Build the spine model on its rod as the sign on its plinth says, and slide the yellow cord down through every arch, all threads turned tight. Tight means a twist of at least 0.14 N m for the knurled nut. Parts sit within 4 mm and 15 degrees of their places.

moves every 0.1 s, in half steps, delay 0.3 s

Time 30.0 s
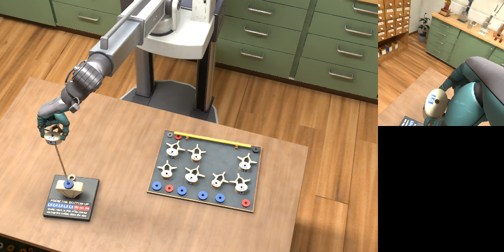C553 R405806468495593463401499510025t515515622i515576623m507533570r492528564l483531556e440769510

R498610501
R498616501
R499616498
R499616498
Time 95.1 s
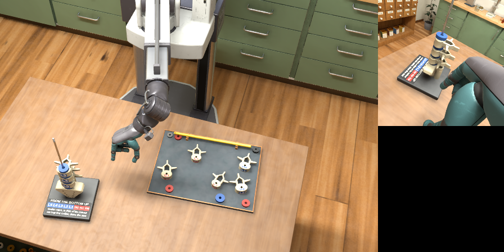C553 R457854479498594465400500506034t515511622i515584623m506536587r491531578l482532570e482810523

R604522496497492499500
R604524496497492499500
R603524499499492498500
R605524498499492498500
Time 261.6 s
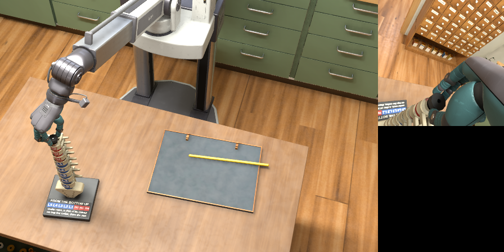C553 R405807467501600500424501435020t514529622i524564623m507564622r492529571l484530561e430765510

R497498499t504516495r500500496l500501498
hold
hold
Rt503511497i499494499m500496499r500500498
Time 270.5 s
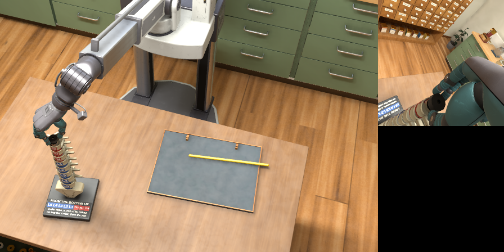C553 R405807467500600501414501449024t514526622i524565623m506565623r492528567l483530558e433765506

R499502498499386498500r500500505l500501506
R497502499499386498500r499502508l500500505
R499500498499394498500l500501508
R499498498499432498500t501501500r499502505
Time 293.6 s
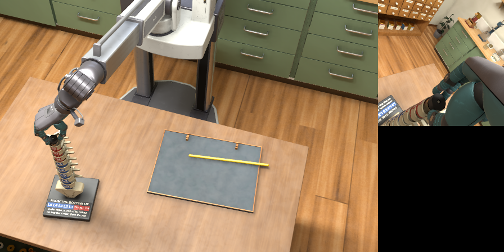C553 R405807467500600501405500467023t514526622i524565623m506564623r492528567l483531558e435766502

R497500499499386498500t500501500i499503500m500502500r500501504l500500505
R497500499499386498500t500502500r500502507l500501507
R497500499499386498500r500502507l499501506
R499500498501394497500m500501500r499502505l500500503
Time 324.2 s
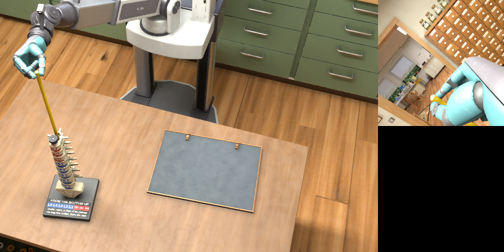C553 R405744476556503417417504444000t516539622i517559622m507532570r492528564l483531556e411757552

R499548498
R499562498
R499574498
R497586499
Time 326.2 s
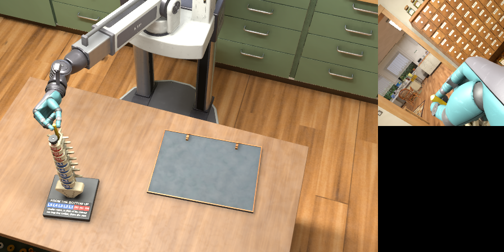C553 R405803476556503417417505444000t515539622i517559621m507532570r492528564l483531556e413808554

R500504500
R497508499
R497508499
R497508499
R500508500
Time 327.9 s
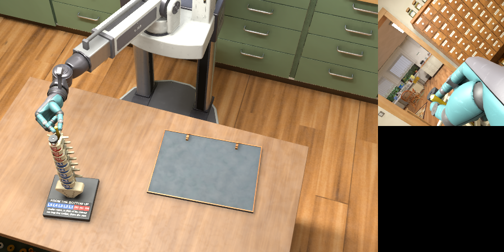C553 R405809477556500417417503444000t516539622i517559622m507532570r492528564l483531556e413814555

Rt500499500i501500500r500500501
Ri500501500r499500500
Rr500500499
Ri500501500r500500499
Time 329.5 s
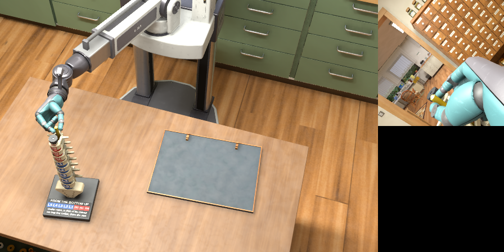C553 R405809477556500417417503444000t516537621i517561621m507532570r492528565l483531556e413814555

Rt499490502i499505501m500502504r500501502l500501503
Rt499499501i499504500m500502505
Rt500506499i500499500m500501503r500501501l500501503
Rt501509497i501489498m500498496r500499496l501499496
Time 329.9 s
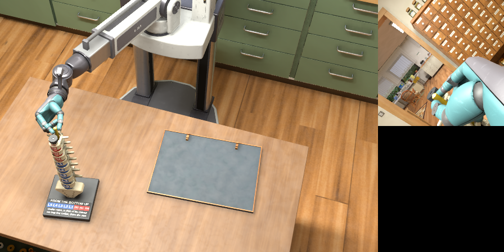C553 R405809477556500417417503444000t516541619i516563622m507534581r491530574l482531566e413814555

Rt501506497m500499497r500499497l502500497
Rt500501499i501494499m500499498r500499498
Rt500496501i500499500m500500501r500500502l500501502
Rt499490502i499504501m500501503r500501503
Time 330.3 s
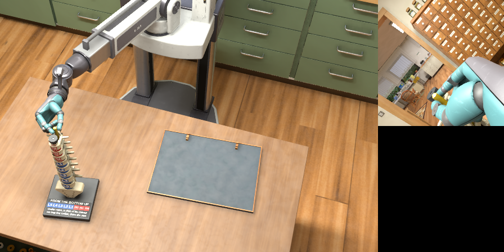C553 R405809477556500417417503444000t516541620i516564622m507536584r491531576l482532567e413814555

Rt499490502i499505501m500502504l500500502
Rt499491502r500501502l500501502
Rt500496501m500501502l500500504
hold
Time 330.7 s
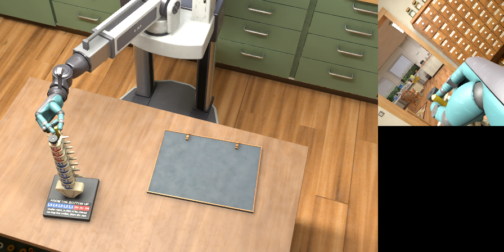C553 R405809477556500417417503444000t516537621i516562622m506535584r492530576l483532567e413814555

Rl500500502
Ri500499500
R500496500t500497500i500503500
R500490500t500496500i500504500
R499476498
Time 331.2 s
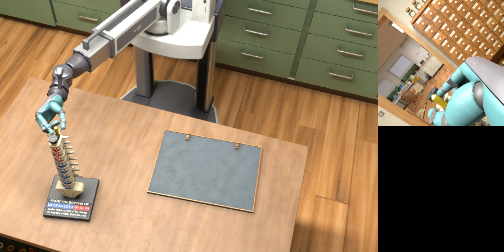C553 R405809477556500417417503444008t515529622i515566623m506537587r492531579l482532570e413814555

R497460499
R490450515
R481444536
R470448556
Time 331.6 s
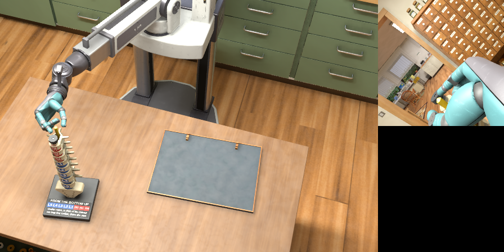C553 R406805477556500417417503444013t515525622i515570623m506537587r492531578l482532570e414811555

R461454570
R461462570
R468470562
R475478546
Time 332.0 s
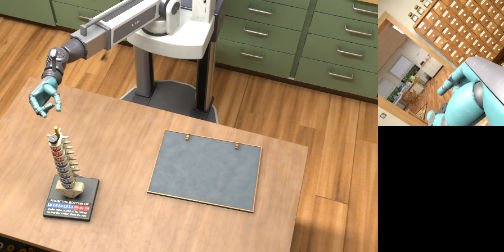C553 R401794486556500417417503444013t515525622i515570623m507537587r492531578l482532570e411802561

R481486531
R488492516
R496498505
hold
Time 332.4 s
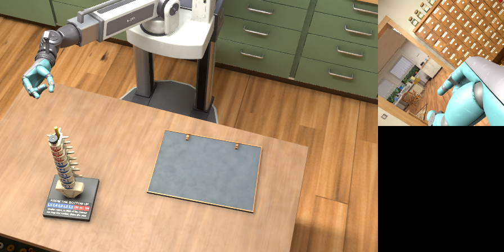C553 R395788498556500417417503444013t515525622i515570623m507537587r492531578l482532570e406797573

hold
hold
R499500498
hold
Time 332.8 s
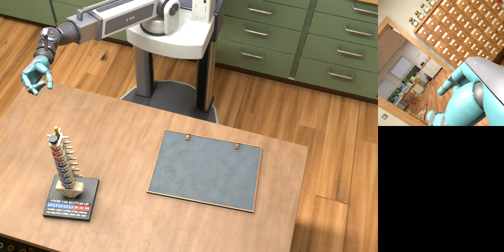C553 R394787500556500417417503444013t515525622i515570623m507537587r492531578l482532570e405796575

hold
hold
hold
hold
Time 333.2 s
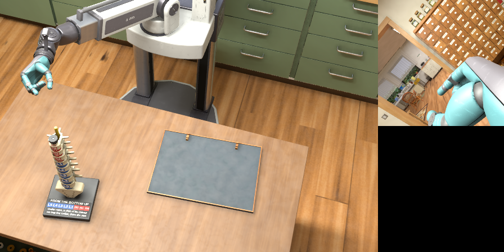C553 R394787500556500417417503444013t515525622i515570623m507537587r492531578l482532570e405796575

hold
hold
hold
hold
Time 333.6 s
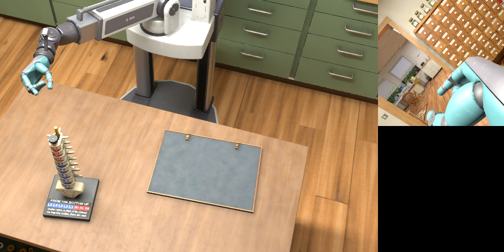C553 R394787500556500417417503444013t515525622i515570623m507537587r492531578l482532570e405796575

done
